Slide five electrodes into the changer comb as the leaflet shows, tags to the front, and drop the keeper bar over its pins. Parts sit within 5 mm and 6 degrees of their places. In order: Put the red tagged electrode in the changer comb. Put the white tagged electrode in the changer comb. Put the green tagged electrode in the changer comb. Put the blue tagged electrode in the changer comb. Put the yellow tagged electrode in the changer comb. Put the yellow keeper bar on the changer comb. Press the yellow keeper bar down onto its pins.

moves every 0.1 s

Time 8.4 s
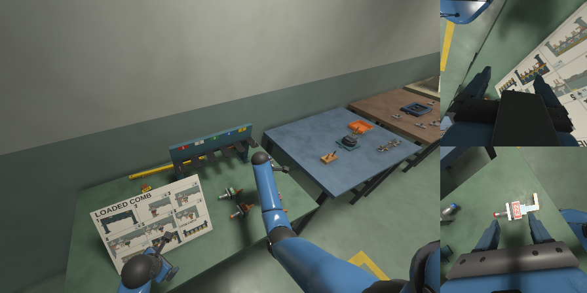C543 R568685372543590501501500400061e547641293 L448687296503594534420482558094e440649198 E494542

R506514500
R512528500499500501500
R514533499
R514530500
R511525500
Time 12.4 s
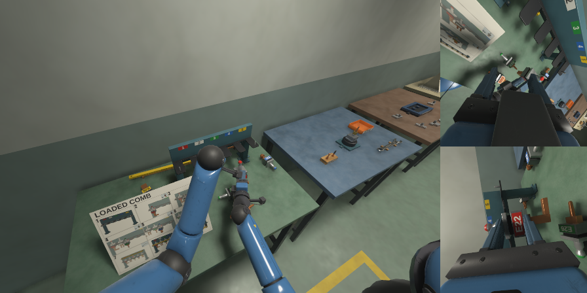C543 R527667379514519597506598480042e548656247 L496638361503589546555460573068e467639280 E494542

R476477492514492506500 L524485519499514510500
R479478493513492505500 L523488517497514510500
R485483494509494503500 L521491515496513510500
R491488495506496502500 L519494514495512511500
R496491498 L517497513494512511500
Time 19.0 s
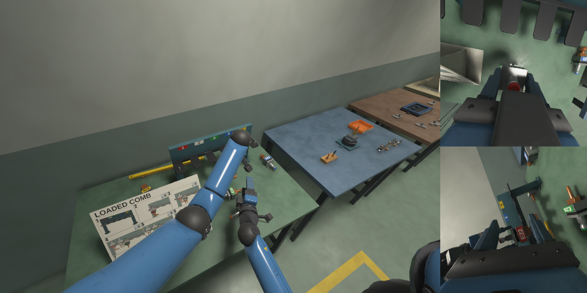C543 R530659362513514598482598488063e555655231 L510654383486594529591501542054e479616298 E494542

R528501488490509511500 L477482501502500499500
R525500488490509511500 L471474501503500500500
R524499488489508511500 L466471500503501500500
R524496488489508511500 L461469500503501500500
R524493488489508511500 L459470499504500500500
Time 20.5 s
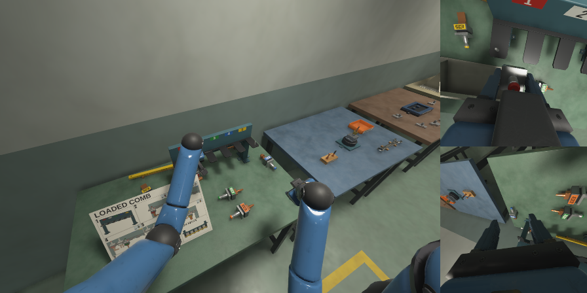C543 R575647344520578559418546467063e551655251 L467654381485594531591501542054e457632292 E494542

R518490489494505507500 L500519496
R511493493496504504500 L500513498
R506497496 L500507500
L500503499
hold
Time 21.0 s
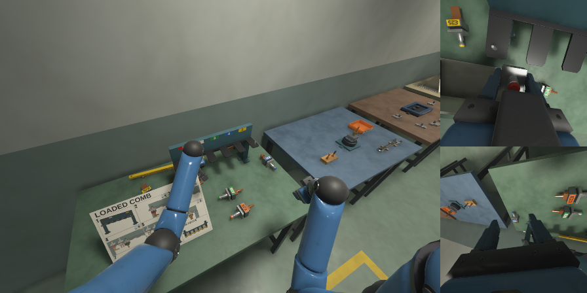C543 R581644341517583553413538469063e555654258 L467664381485594531591501542054e457634290 E494542

L501496498
hold
hold
hold
R500499499
hold
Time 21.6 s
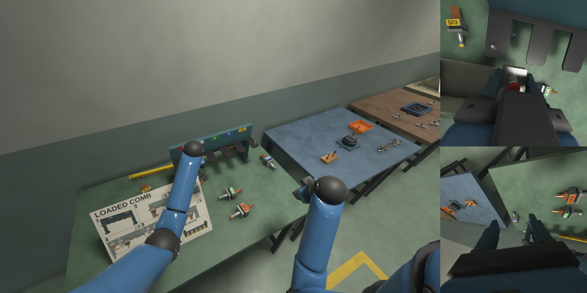C543 R581644341517583553413538469063e555654258 L467664381485594531591501542054e457634290 E494542

hold
R501499499
hold
R500499499
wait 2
L499495501501501500500
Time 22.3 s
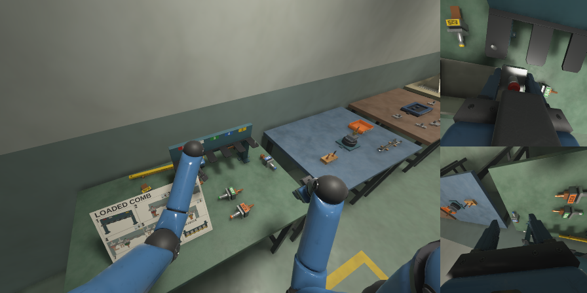C543 R581644342517583553413538469063e555654259 L467664381485594531591501542054e457634290 E494542

L498495504
L497495506
L496496507501500500500
L494495510
L493495514
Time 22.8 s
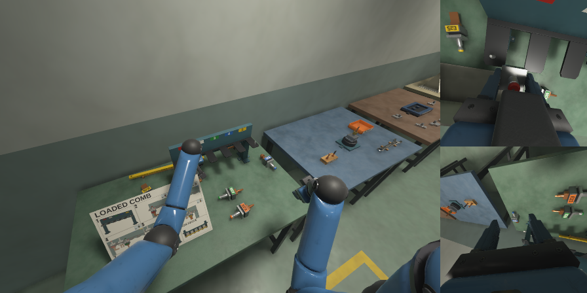C543 R581644342517583553413538469063e555654259 L465664386485594532591500541054e456632293 E494542

L492494517
L491494519
L490494520
L489494520
L491495518
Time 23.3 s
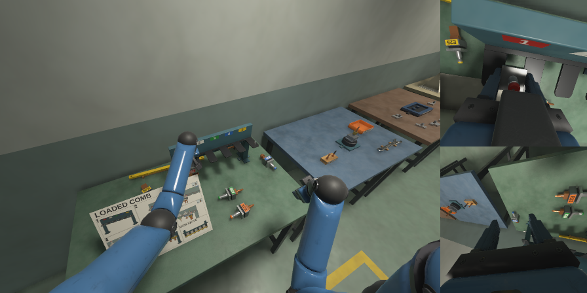C543 R581644342517583553413538469063e555654259 L459664398485594532591500541054e454624301 E494542

L493495514
L495495509
L497494505
L499494501
L500494499
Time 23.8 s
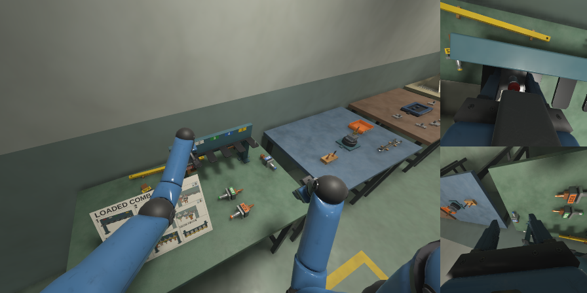C543 R581644342517583553413538469063e555654259 L457664404485594532591500541054e453618306 E494542

hold
hold
hold
L501498499500500500514
L501499499
hold
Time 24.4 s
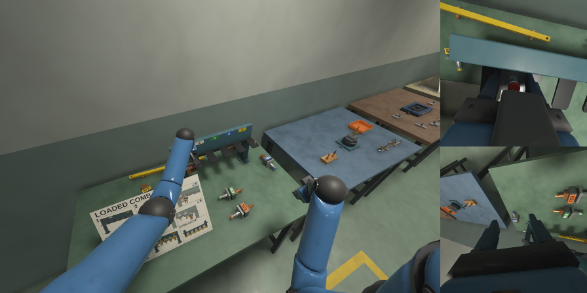C543 R581644342517583553413538469063e555654259 L457665404485594532591500541054e453618307 E494542

hold
hold
hold
hold
hold
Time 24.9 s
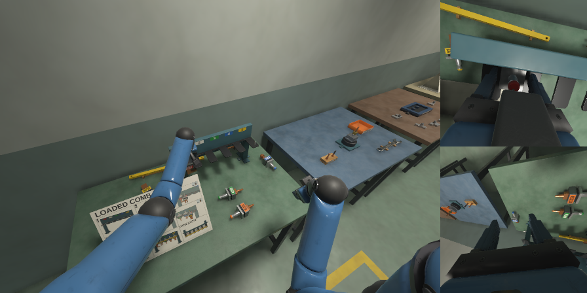C543 R581644342517583553413538469063e555654259 L457664404485594532591500541068e453618307 E494542

hold
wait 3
L500500500
hold
L500500501
hold
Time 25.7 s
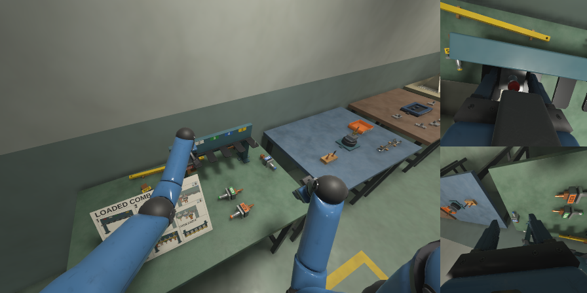C543 R581644342517583553413538469063e555654259 L457664404485594532591500541068e453617307 E494542

hold
hold
L502487495
L503473491
L502462488502499498500
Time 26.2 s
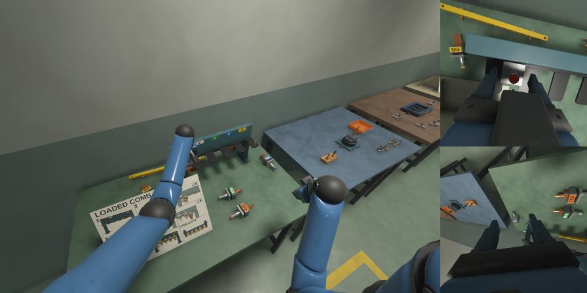C543 R581644342517583553413538469063e555654259 L457659402486594532591500541068e454619306 E494542

L498456487504497497507
R500499499 L483459487505495497500
L467466488504492497500
L456474490503490497500
L452481492502489498500
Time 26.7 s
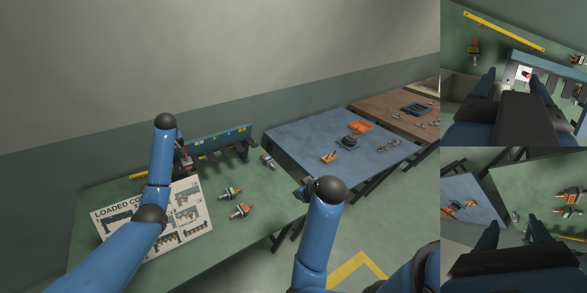C543 R581644342517583553413538469063e555654260 L442638396486592538584491553075e447623304 E494542

L450483492502489499500
L450483491502489499500
L452483489502489498500
L453481489503489498500
L453479490503489498500
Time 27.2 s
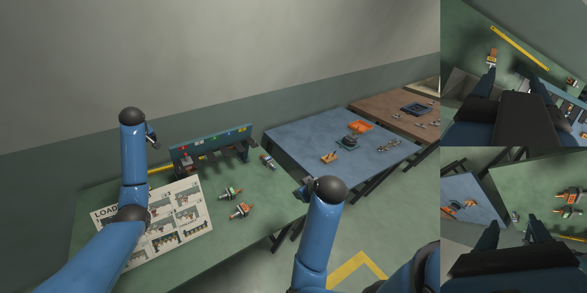C543 R581644342517583553413538469063e555654259 L415628391482590539571485569075e435622304 E494542

L454479490503490498500
L457480491503491498500
L463483492503491499500
L473488494502493499500
L483493496501496500500
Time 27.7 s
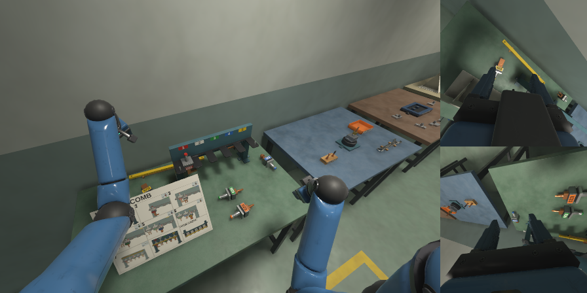C543 R581644342517583553413538469063e555654259 L396620388479589540559479578075e424619305 E494542

L492496498500498500500
hold
hold
hold
hold
E502500
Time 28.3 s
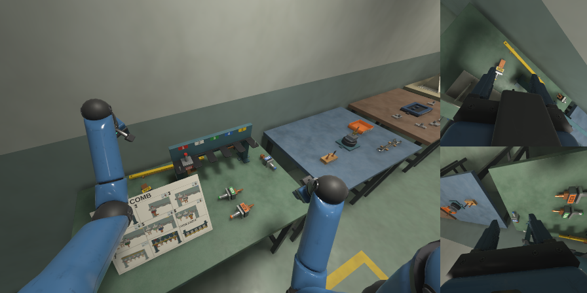C543 R581644342517583553413538469063e555654259 L394619387478589540558479579075e423618305 E494542

E516500
E543500
E576500
E607500
E629500
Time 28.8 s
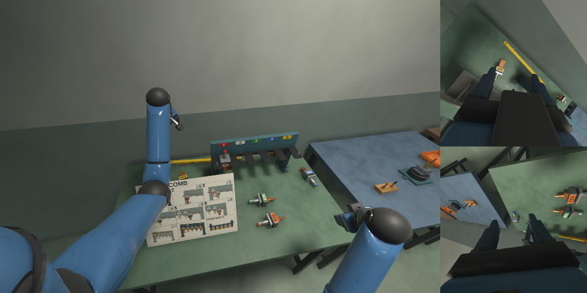C543 R616644306535583544408538501063e563654238 L456619413493589545582479554075e454618326 E514542

E640500
E639500
E625500
E600500
E566500
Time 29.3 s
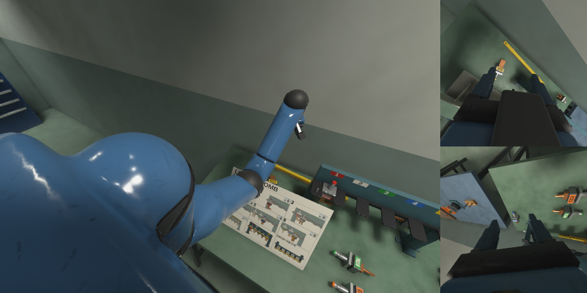C543 R640644213555583512429538559063e555654193 L583619397523589539597479490075e527618330 E553542

hold
hold
hold
hold
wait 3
R500497500 L500497500
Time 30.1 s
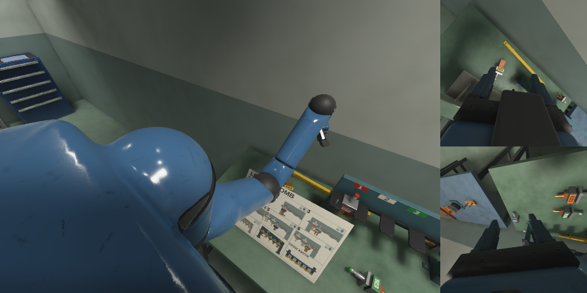C543 R638644202556583508434538565063e553654189 L596619390526589537596479483075e535618328 E557542

R500490500e501491500 L500490500e500491500
R500483500e499482500 L500483500e500483499
R499482499e498480499 L499482499e499481499
R499487499e498485500 L499487499e499487499
L499493500
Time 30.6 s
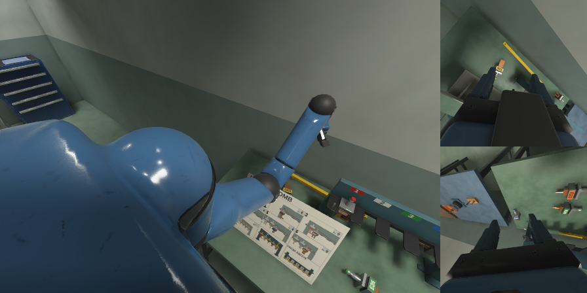C543 R638644202555583508434538565063e553654189 L596619390526589537596479483075e535618328 E557542

L500498500
hold
hold
R500499500
hold
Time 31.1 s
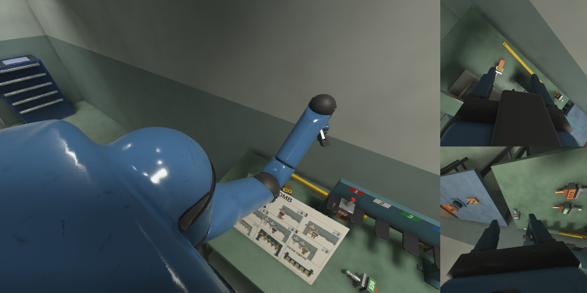C543 R638644202555583508434538565063e552654189 L596619390526589537596479483075e535618327 E557542

B502500498
B504499495
B507497491
B510495487
B514494483
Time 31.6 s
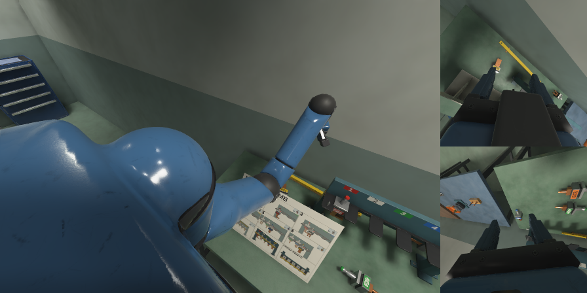C543 R639643202556583508434538565063e554654189 L596618390526589537596479483075e538618327 E557542

B516493480
B518491477
B521490473
B523490470
B525489468
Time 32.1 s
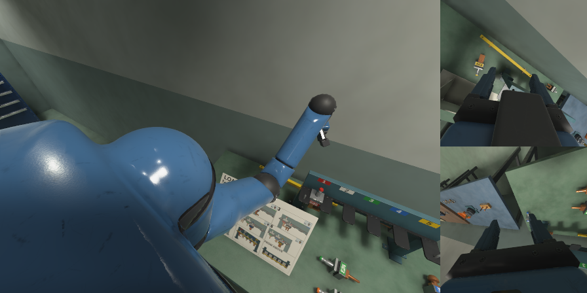C543 R638644202556583508434538565063e554654189 L596618390526589537596479483075e538618327 E557542

B527487465
B529486463
B530486461
B531485460
B532484458
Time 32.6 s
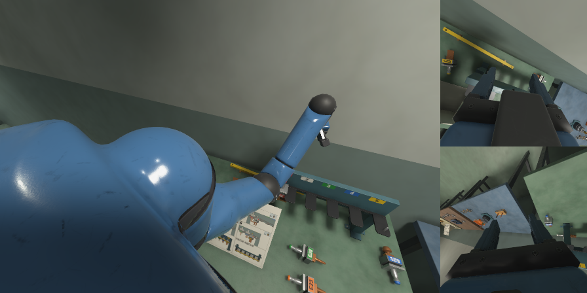C543 R638644202556583508434538565063e553654189 L596619390526589537596479483075e535618327 E557542

B533484457
B534484456
B534484456
R500500500 B534484456
B534484456
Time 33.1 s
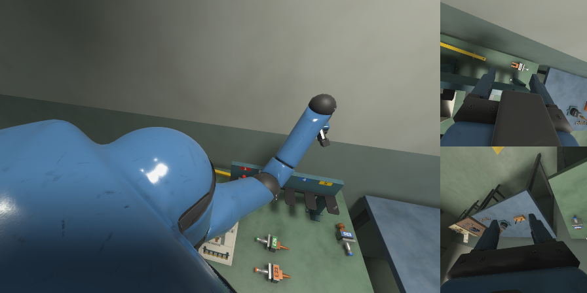C543 R638644202556583508434538565063e554654188 L596619390526589537596479483075e539618327 E557542

B534484456
B532484458
B531485459
B531486460
B529487463
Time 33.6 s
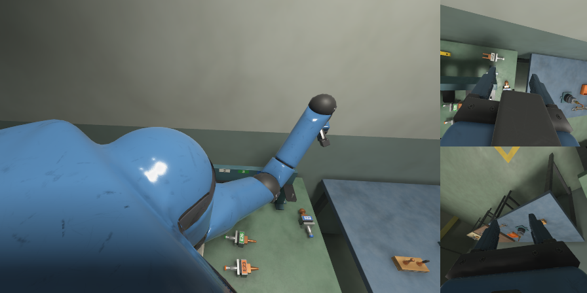C543 R638644202555583508434538565063e552654189 L596619390526589537596479483075e535618328 E557542

B527487465
B525488467
B524489470
B521490473
B519491476
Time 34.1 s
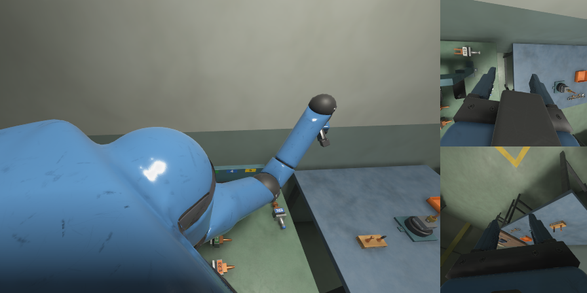C543 R638644202555583508434538565063e552654189 L596619390526589537596479483075e535618328 E557542

B516493479
B513494483
B510495487
B508497490
B505498493
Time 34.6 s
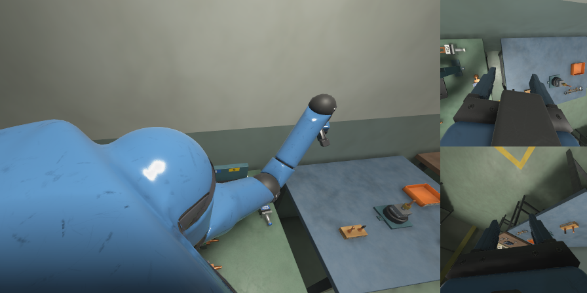C543 R638644202555583508434538565063e552654189 L596619390526589537596479483075e535618328 E557542

hold
hold
hold
hold
hold
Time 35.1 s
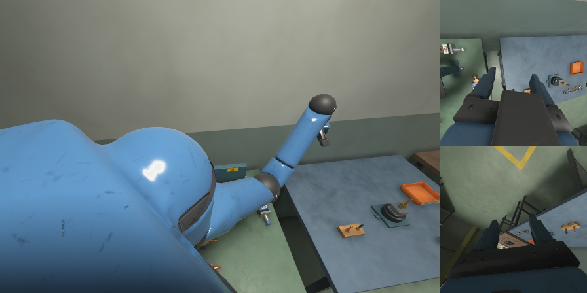C543 R638644202556583508434538565063e553654189 L596618390526589537596479483075e535618328 E557542

hold
L489504505500497500500
L475507511499494499500
L463510517499492499500
L455512520499491499500
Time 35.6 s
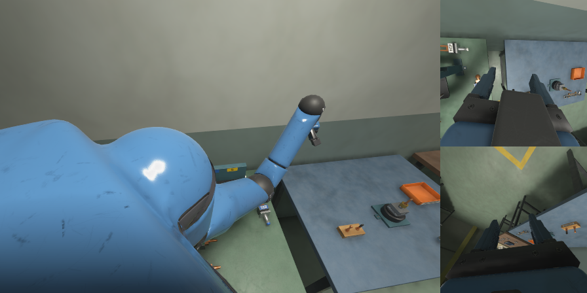C543 R638644202555583508434538565063e552654189 L586621394524589538597478491075e529621329 E557542

L452514521499490499500
L453514520499490499500
L454515518499490499500
L454515518498490500500
L454513519498490501500
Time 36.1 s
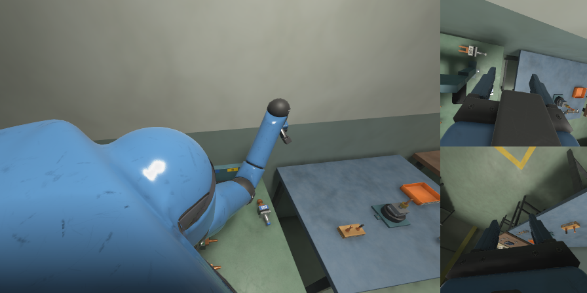C543 R638644202555583508434538565063e553654189 L561630406518590540597476510075e516629332 E557542

L453510520499489501500
L452509520499489500500
L452510519498490500500
L459517515497491501500
L469525510496493502500
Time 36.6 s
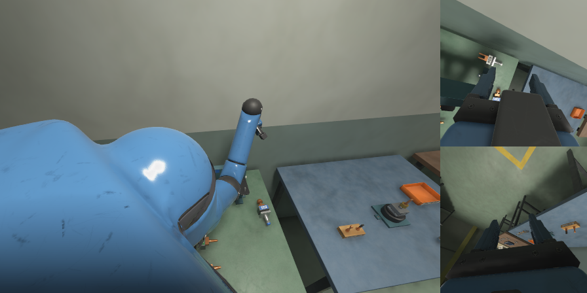C543 R638644202556583508434538565063e553654189 L536637417510592539593478529075e505631336 E557542

L483529503491496503500
L494529498486499505500
L499532496483500506500
L500536496483500505500
L499542496484500504500
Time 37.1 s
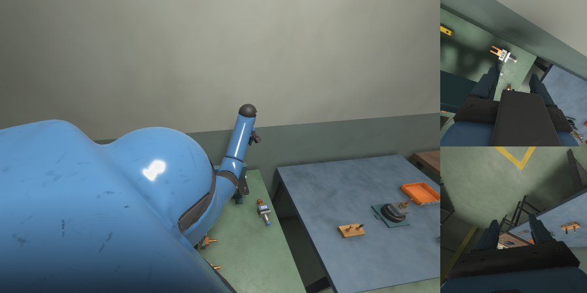C543 R638644202556583508434538565063e552654189 L531653417500598517593493536075e504628340 E557542

L498547496485500504500
L499549497489500503500
L499549498493500502500
L499546498496500501500
L500540499
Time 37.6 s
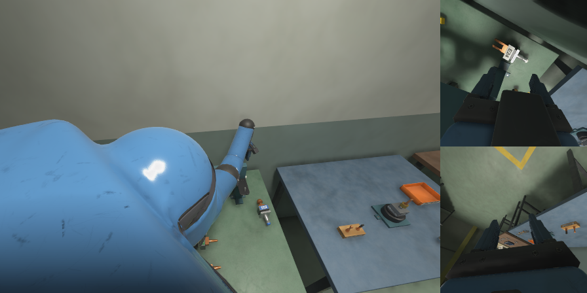C543 R638644202556583508434538565063e553654189 L530682415494600494593508536075e505623344 E557542

L500529500
L500518500
L500508500
hold
hold
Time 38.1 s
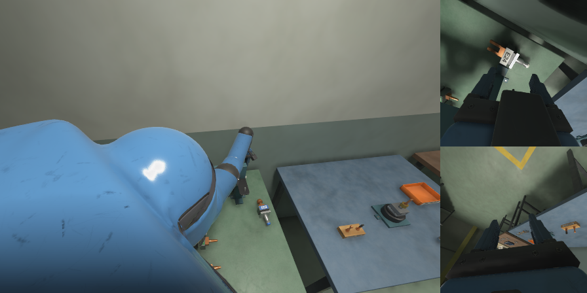C543 R638644202556583508434538565063e553654189 L530691415494600495593507536075e505623344 E557542

hold
hold
L501512500
L501524500499501500500
L499526500
L496523501
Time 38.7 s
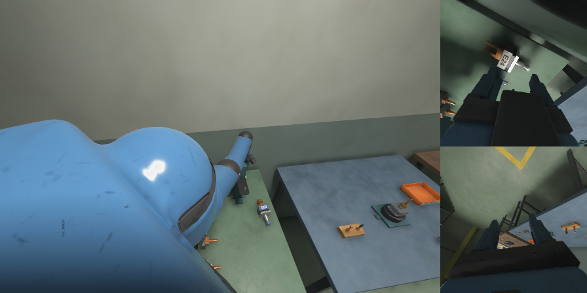C543 R638644202556583508434538565063e553654189 L530700415494600494593508535075e506619347 E557542

L494520499500500499500
L493517499
L493514500501500498500
L495512500501500497500
L496511499500500497500e497490506
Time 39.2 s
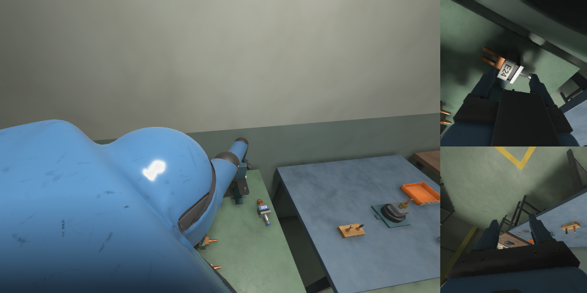C543 R638644202556583508434538565063e553654189 L527709415496600494594506535075e505613351 E557542

L496508500500500497500e496494504
L496507499500500497500e496497503
L497505500501500497500e497494504
L498503500
hold
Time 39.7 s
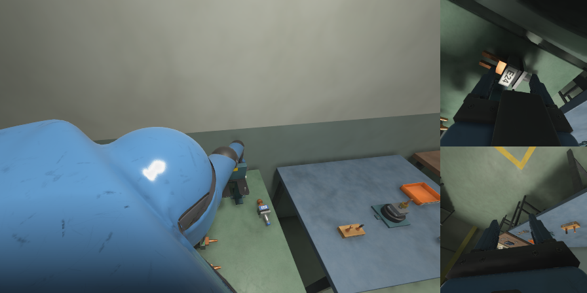C543 R638644202556583508434538565063e553654189 L525713414502600495594500535075e504611353 E557542

L499501499
L499500500500500500460
L500500500500500500460
L500499500500500500460
hold
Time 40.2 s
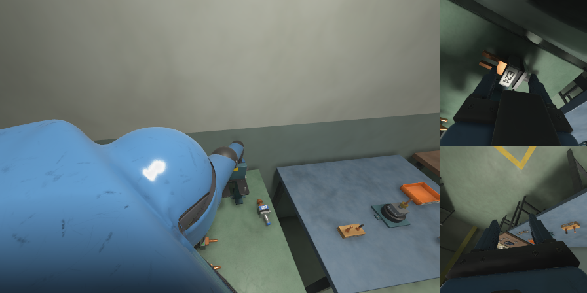C543 R638644202555583508434538565063e552654189 L525713414502600495594500535063e503611354 E557542

L500499500500500500460
L500500500500500500460
L500500500500500500490
L500500500500500500490
L500500500500500500490
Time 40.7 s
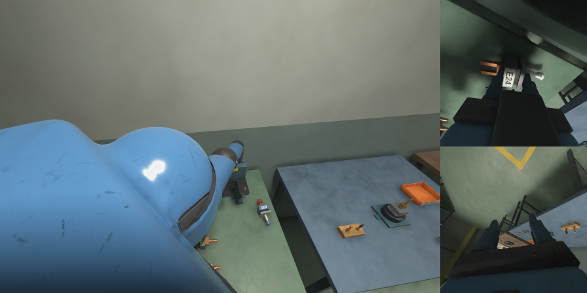C543 R638644202556583508434538565063e553654189 L525713415502600495594500535042e503611353 E557542

hold
hold
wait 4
R500500500497496500500 L502497500500500501500
R500500500494492499500 L503494500499500502500
R500500500492488498500 L505491501499500503500
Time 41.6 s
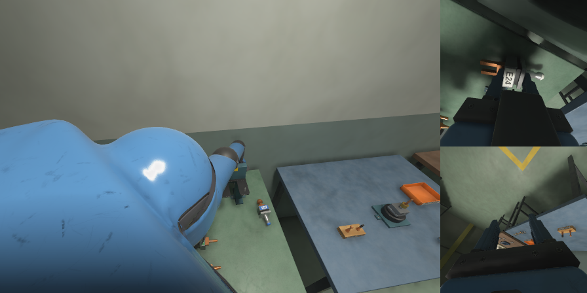C543 R638644201556583508429542556063e553654188 L526713413500600494594502535042e504611352 E557542

R500500498491486498500 L505487502500500503500e505502497
R500499497490485499500 L506483502500500503500e504507494
R499499497490485499500 L505478501500500503500e503512493
R499500497490485498500 L506478501e502513492
R499500498490484498500 L507478500500500501500e502511492
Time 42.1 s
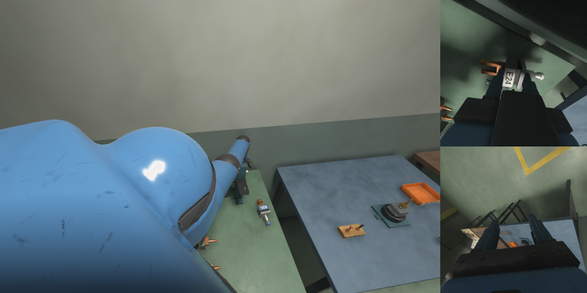C543 R638644202555583508418552524063e552654189 L529705415495600494593507535042e506616349 E557542

R499500499490484498500 L506478499e501512491
R500500499490485498500 L505474500
R500500498490485498500 L502469499
R500500498490485498500 L500463499
R499500497490485499500 L499457499
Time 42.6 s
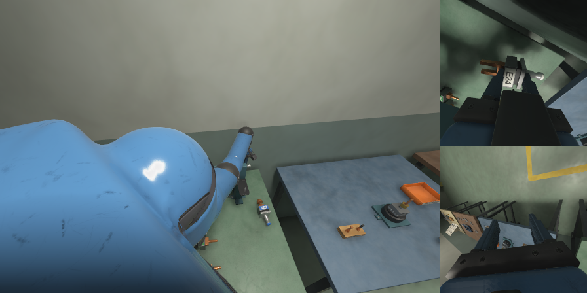C543 R638644202556583508418556488063e552654188 L530689414494600493593508535042e505622344 E557542

R499499498490485499500 L499452500501500500500
R500499498491485498500 L500449500503500500500
R500500498491485498500 L500447500505500499500
R499500498490485498500 L501446501508500497500
R499500498490485498500 L500448502512500496500
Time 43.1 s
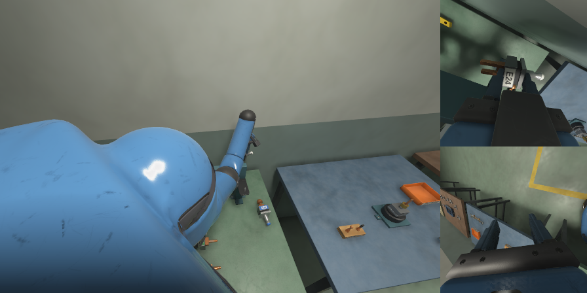C543 R638644201556583508428553454063e552654188 L531663415498600503594501535042e504625341 E557542

R499500498491486498500 L500453503515500496500
R500500498492488499500 L501458503516500496500
R500499498494491499500 L501461503516500496500
R500499499497495499500 L502463502516500495500
R499500499499498500500 L506466498511500494500
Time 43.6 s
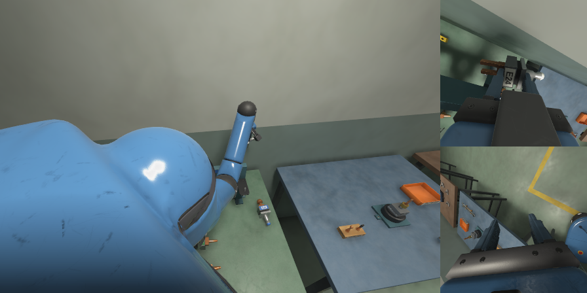C543 R638644202556583508438548437063e552654188 L531644417506595530593484533042e503631336 E557542

R499500498 L511468492505501493500
L520471483504504489500
R500500498500500500500 L527476474504505485500
L527480468504506484500
L525480463503507484500
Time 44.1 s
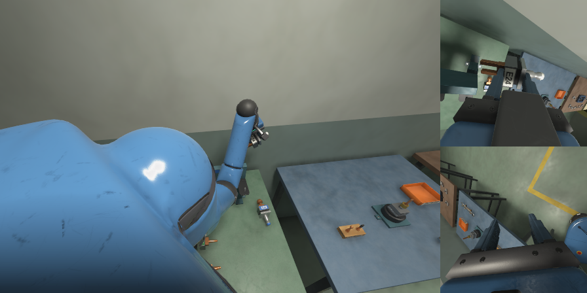C543 R638644202555583508439547436063e552654188 L543632407529589535589461525042e502634332 E557542

L520483457501507483500
L515486453500507483500
L509490449499508484500
L506492446498508485500
L503494445497508486500
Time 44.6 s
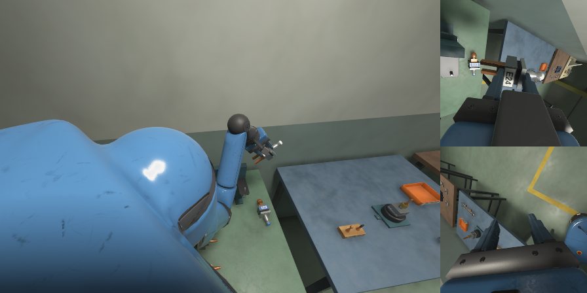C543 R638644202555583508439547436063e553654188 L550627378561575525575435514042e497644319 E557542

L502494445497509486500
L501494448496508487500
L501493455496507488500
L500494467497505491500
L500495479498503494500
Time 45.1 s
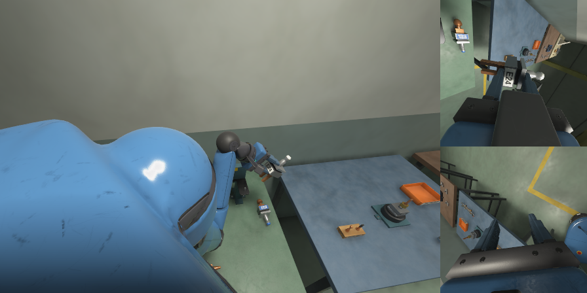C543 R638644202555583508439547436063e553654189 L551625355576564511563423510042e489652305 E557542

L500496490498502496500
hold
hold
hold
hold
